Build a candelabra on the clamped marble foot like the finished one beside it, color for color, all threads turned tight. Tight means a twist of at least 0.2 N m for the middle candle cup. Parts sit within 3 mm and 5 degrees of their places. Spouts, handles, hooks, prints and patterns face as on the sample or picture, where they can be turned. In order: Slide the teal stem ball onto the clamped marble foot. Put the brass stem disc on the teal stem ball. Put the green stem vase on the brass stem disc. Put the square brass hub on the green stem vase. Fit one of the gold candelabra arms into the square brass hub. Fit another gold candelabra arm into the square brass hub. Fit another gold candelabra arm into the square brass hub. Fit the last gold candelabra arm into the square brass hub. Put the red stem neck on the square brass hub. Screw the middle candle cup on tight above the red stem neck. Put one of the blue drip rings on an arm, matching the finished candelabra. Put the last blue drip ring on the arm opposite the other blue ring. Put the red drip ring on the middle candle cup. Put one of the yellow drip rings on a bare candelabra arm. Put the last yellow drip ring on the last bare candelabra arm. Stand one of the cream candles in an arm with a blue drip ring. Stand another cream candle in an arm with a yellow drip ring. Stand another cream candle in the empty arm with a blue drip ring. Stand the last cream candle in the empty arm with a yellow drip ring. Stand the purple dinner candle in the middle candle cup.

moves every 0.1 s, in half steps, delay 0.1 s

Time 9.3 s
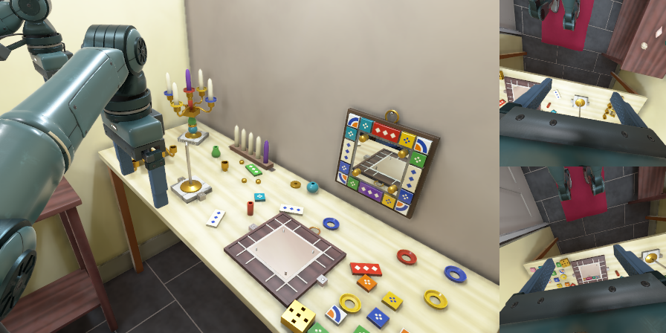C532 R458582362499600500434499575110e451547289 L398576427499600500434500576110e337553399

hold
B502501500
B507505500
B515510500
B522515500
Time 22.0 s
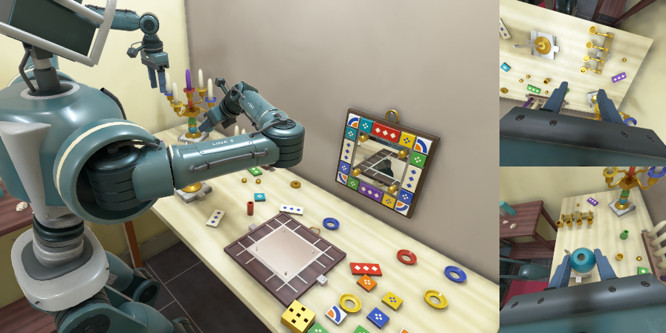C532 R462616494438565544558500581042e518579399 L423600534499600500434499576055e351537514

R436528499501496501500
R469532499
R492524500
R497514500
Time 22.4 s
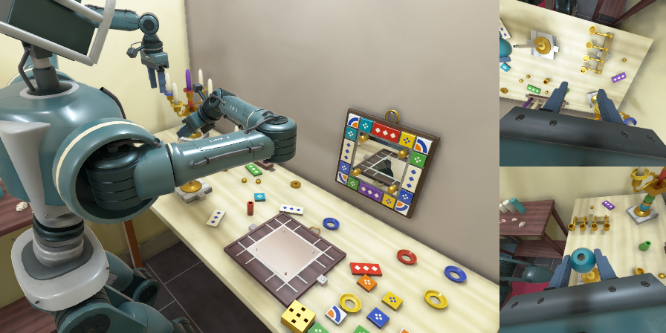C532 R449622494436564543555500583042e517581402 L423600534499600500434499576055e351537514

hold
hold
hold
R500508500497500500500
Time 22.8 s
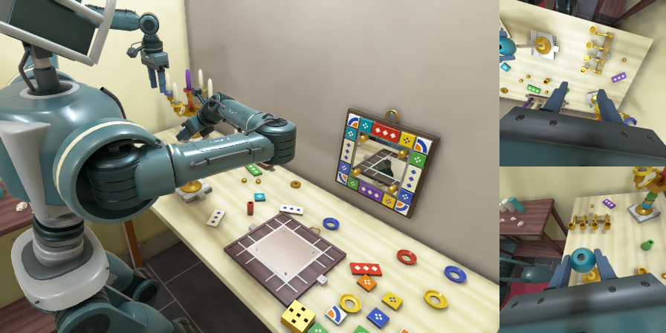C532 R449623494436564543555500583042e517582402 L423600534499600500434499576055e351537514

R500518500
R500522500
R500520500
R500520500
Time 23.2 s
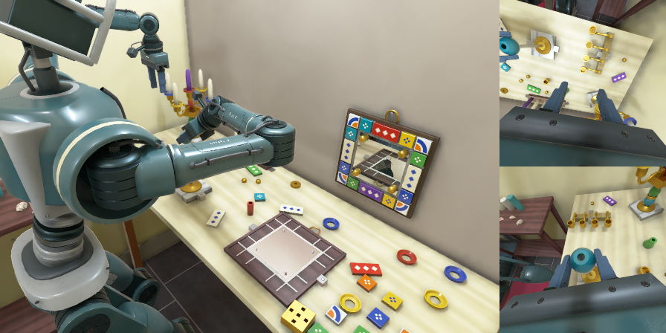C532 R449628494436565542555501583042e516584403 L423600534499600500434499576055e351537514

R501524499
R501534499
R500546500
R500560500
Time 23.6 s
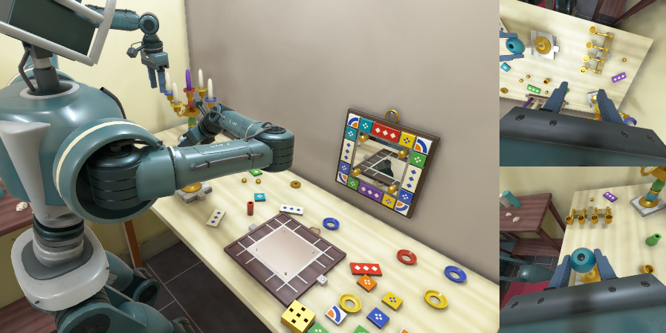C532 R449635494436565542555501583042e516588403 L423600534499600500434499576055e351537514

R500574500
R501580499
R501580499
R500580500
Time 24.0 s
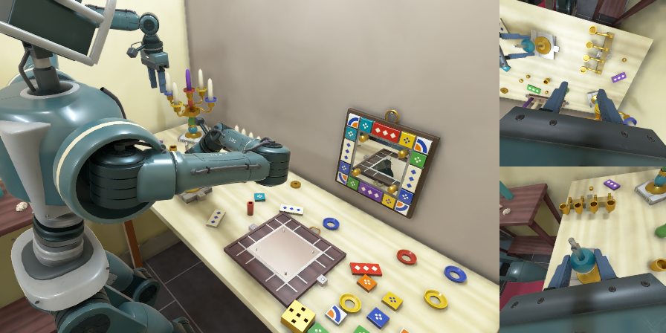C532 R449652494436565542555501583042e513599403 L423600534499600500434499576055e351537514

R500576500
R501564499e486534502
R501550499
R500532500
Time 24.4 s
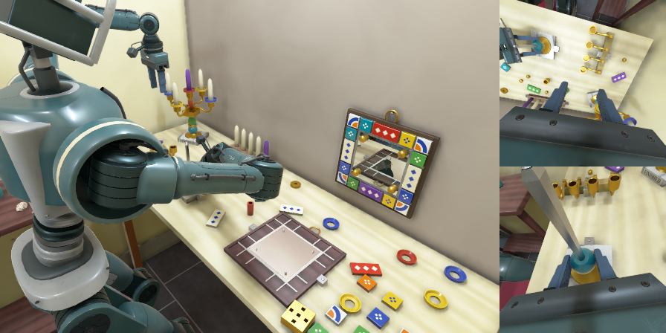C532 R449667494436565542555501583042e510607404 L423600534499600500434499576055e351537514

R500516500
R501506499
R501502499
hold
hold
R500500500500500500500
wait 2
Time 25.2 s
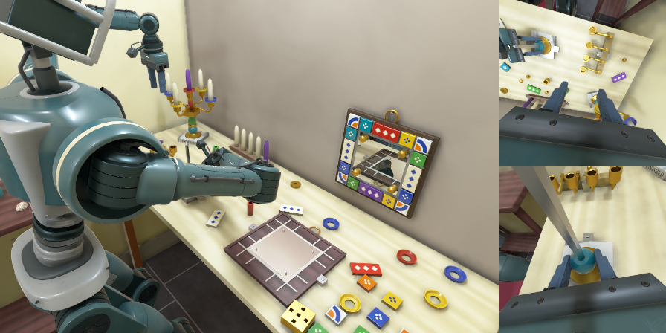C532 R449669494437565542556500583042e509609404 L423600534499600500434499576055e351537514

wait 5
R500500500500500500511
hold
hold
hold
R501498499
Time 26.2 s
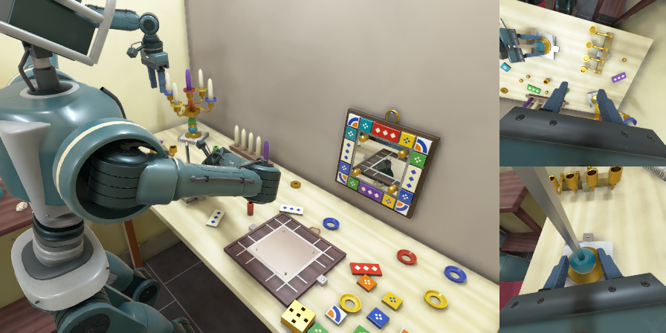C532 R450669494437565542556500583053e509609404 L423600534499600500434499576055e351537514

R510488493
R524476488499502501500
R551470491499504501500
R579470497500510500500
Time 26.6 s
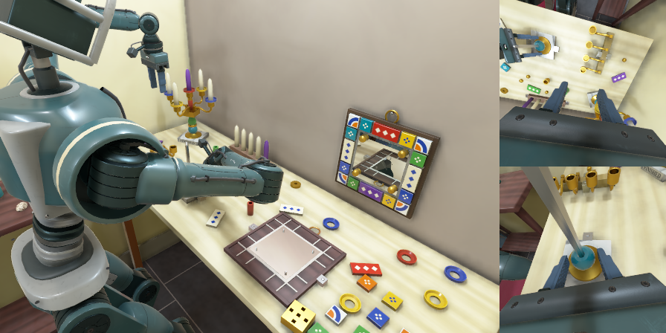C532 R453665492437565542556501583053e512606400 L423600534499600500434499576055e351537514

R609474505500524500500
R626480512500538500500
R635484516500550500500
R637488518500554500500
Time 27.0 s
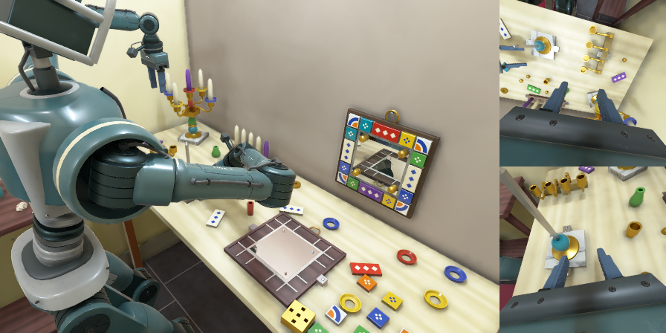C532 R478660494447565555573501568053e518602391 L423600534499600500434499576055e351537514

R637492518500554500500
R637496518501554499500e512472486
R638500519501554499500e507474496
R639504518501554499500e503476506
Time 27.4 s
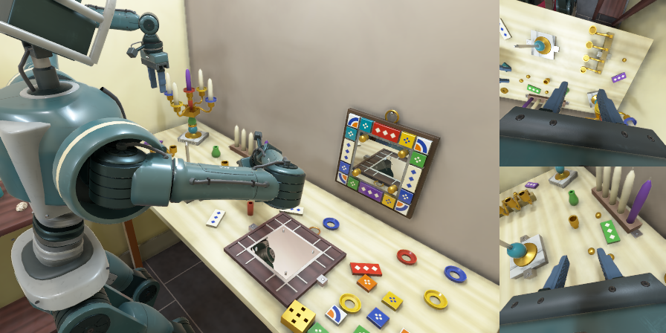C532 R508659497474565572594501534053e520597387 L423600534499600500434499576055e351537514

R638510516500552500500e498480521
R632514516500548500500e492496529
R618524516501532499500e482532533
R597536513501518499500e470556536
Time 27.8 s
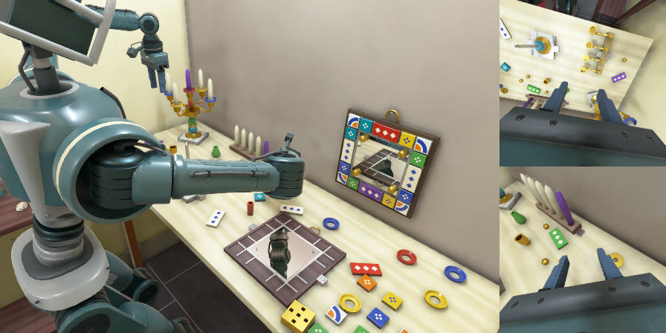C532 R537661501501564577600501498053e519598392 L423600534499600500434499576055e351537514

R561544506
R524542502
R507530502
R499516501
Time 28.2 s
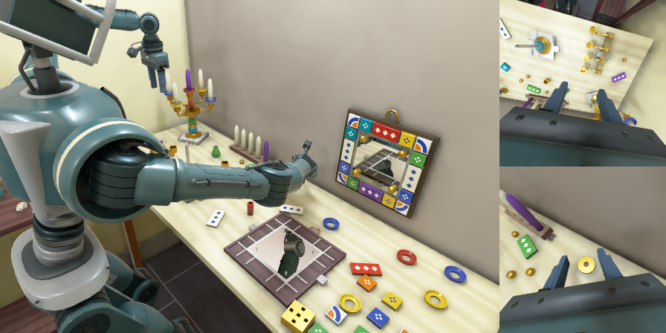C532 R549669502505564577600501493053e513607398 L423600534499600500434499576055e351537514

R499506501
hold
hold
R499502501
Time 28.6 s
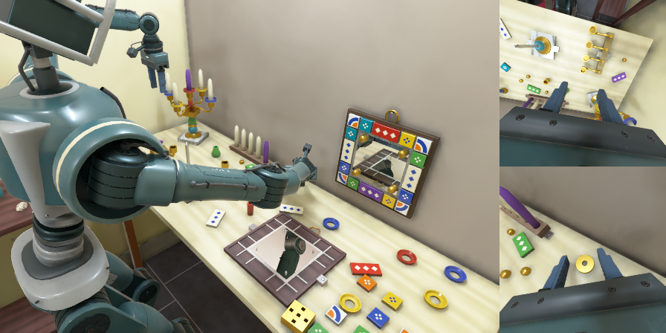C532 R549671502505564577600501493053e513608398 L423600534499600500434499576055e351537514

R497514503
R496528504499500501500
R497532503
R499530501
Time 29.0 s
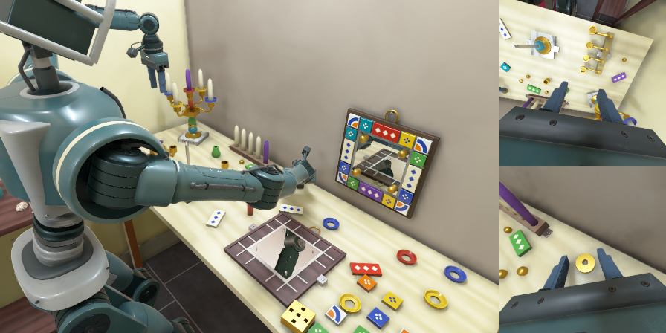C532 R548675503505564576600501493053e510611401 L423600534499600500434499576055e351537514

R501518499
hold
hold
R500500500500500500480
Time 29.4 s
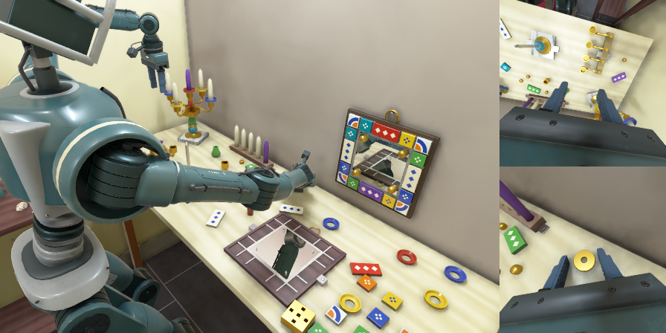C532 R548678503505564576600501493053e508612403 L423600534499600500434499576055e351537514

hold
hold
hold
hold
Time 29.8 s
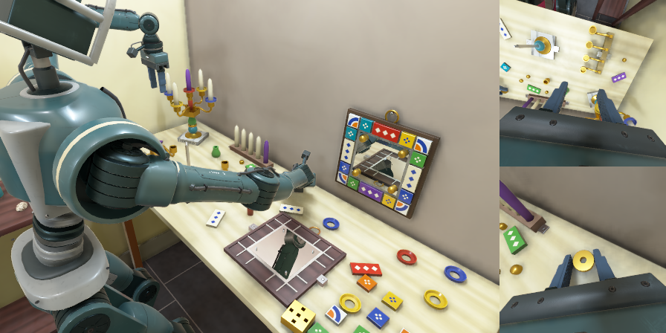C532 R548678503505564576600501493039e508612403 L423600534499600500434499576055e351537514

hold
R500484500
R499466501
R492436500500496500500
R476414498500492500500
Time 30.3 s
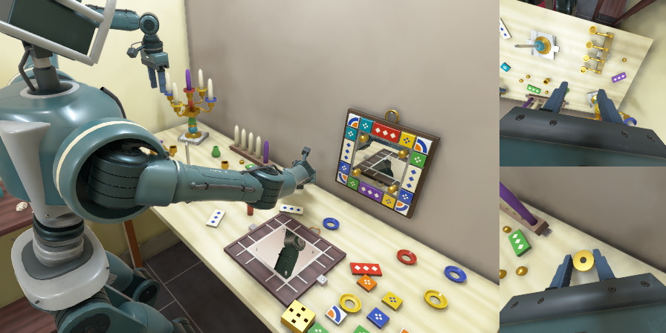C532 R547670503504564576600501494039e513607399 L423600534499600500434499576055e351537514

R455400496500484500500
R432400495500472500500
R415406494500464500500
R404412494500460500500
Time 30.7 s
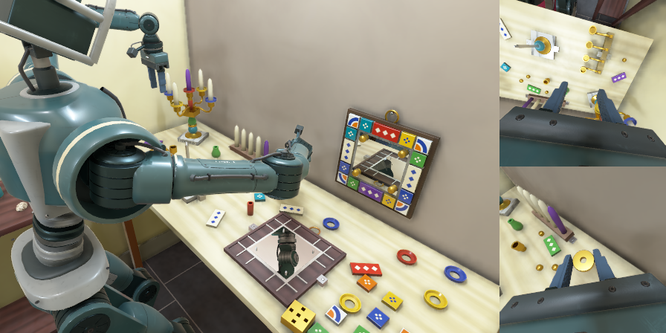C532 R534649502491565576599500512039e520594390 L423600534499600500434499576055e351537514

R394418492500458500500
R390426490500456500500
R384434490501456501500
R380440489500456503500
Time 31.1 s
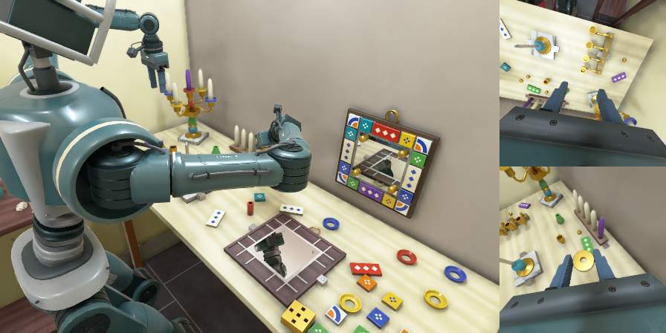C532 R510633500468565569591500542039e522587387 L423600534499600500434499576055e351537514

R380446489499456501500e497478517
R376450487500456500500e495478521
R376458487500458500500e492484527
R375462485501458501500e489488535
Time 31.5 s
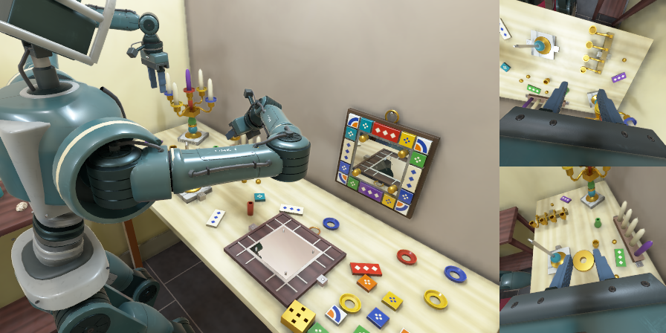C532 R484623497447565555573501569039e521583391 L423600534499600500434499576055e351537514

R375470485501464501500e486488541
R376480487500472500500
R389494489500482500500
R411508492500492500500
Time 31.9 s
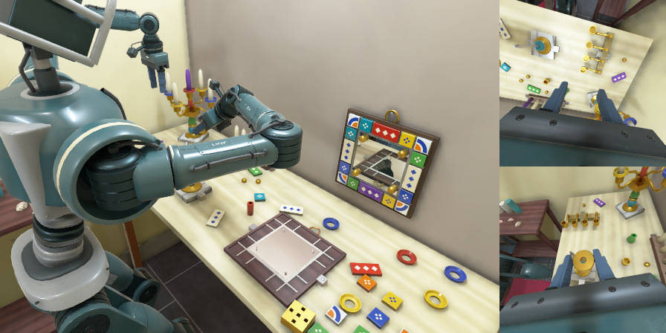C532 R457618494437565543556500583039e518580399 L423600534499600500434499576055e351538514

R444522495
R473528498
R493522498
R500514500
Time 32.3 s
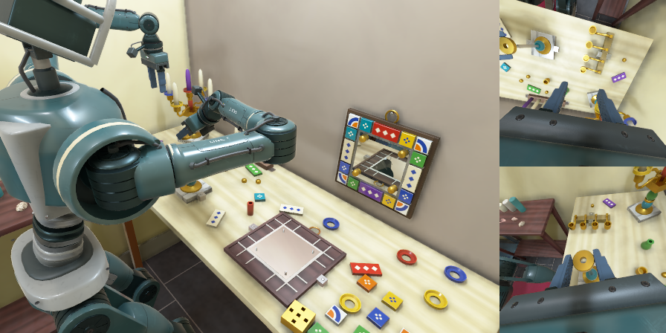C532 R449623493436565542556501583039e517582402 L423600534499600500434499576055e351538514

hold
hold
hold
R501508501
R503518503
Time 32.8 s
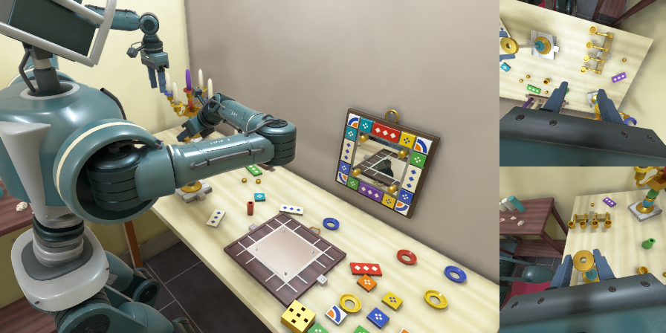C532 R450624493436565542556500583039e517582402 L423600534499600500434499576055e351538514

R501522501500500503500
R500522500
R500520500
R500524500
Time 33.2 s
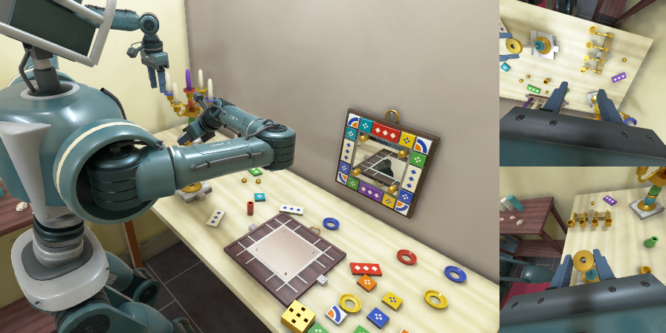C532 R450629493436564542556501583039e516586402 L423600534499600500434499576055e351538514

R500532500
R501544499
R501560499
R500574500
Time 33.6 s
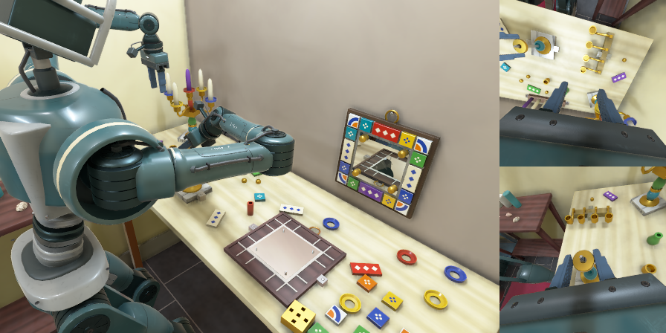C532 R450637493436564542556501583039e516592402 L423600534499600500434499576055e351538514

R500580500
R500578500
R500568500
R500552500
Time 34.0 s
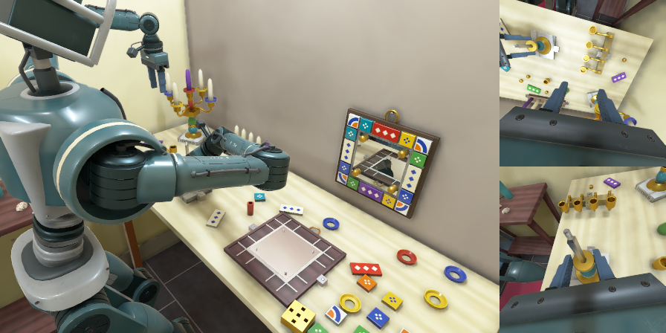C532 R450654493436564542555501583039e513602403 L423600534499600500434499576055e351538514

R501534499
R500516500
R500506500
hold
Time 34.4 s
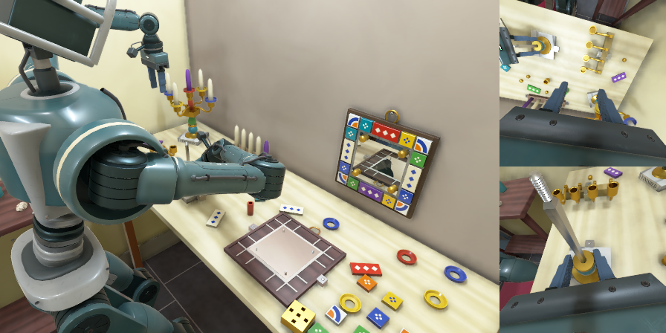C532 R450660494436564542556501583039e512605403 L423600534499600500434499576055e351538514

hold
R500500500
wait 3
R500500500500500500510
hold
hold
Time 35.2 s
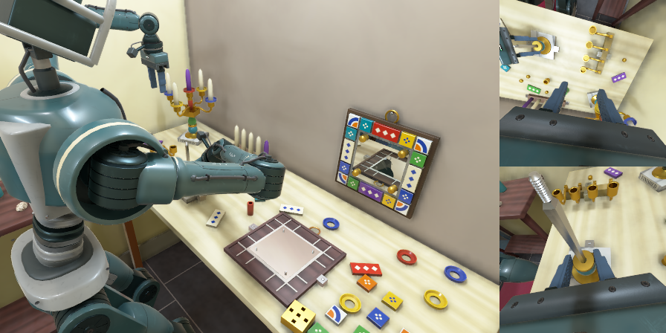C532 R450661494436564542556501583048e512605403 L423600534499600500434499576055e351538514

hold
R504496499
R512484492
R526474478500500497500
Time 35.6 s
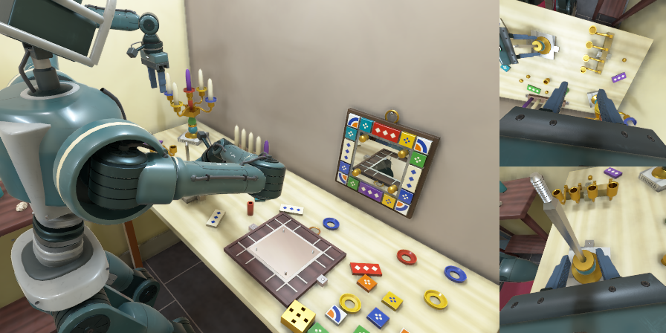C532 R451659493436564542556501583049e513604402 L423600534499600500434499576055e351538514

R550468454499500496500
R568470429496502496500
R580478410493504493500
R583490401492504488500
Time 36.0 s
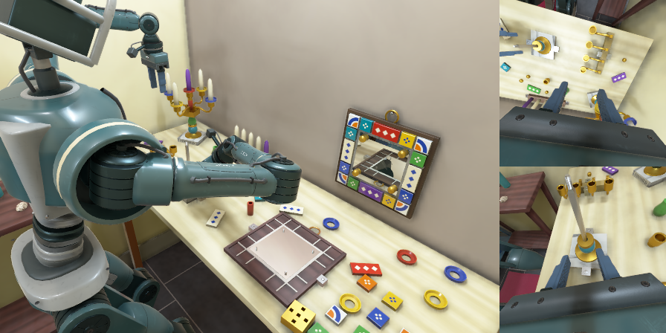C532 R465653479440568542557500582049e521597386 L423600534499600500434499576055e351538514

R586498396491504487500e526460396
R584502397491504487500
R578502405492502491500
R565504420495502494500
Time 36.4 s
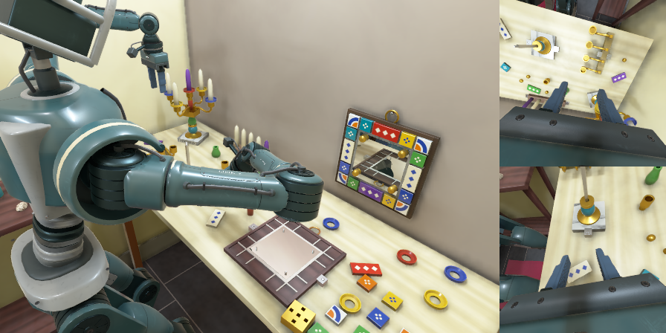C532 R483653457447575539560500580049e525591364 L423600534499600500434499576055e351538514

R544502445
R525502468
R510502488497498500500
hold
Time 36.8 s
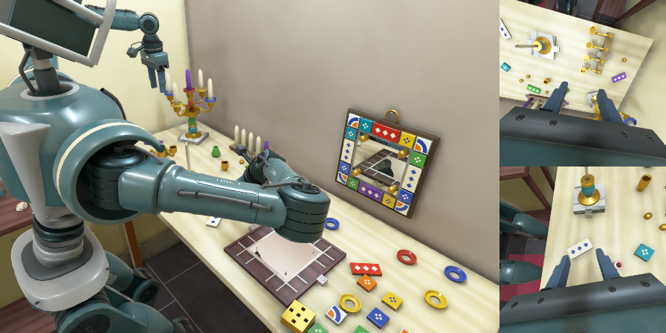C532 R489653449448576538560501580049e524590355 L423600534499600500434499576055e351538514

R500500500
hold
hold
L497500503
L490500510503500500500
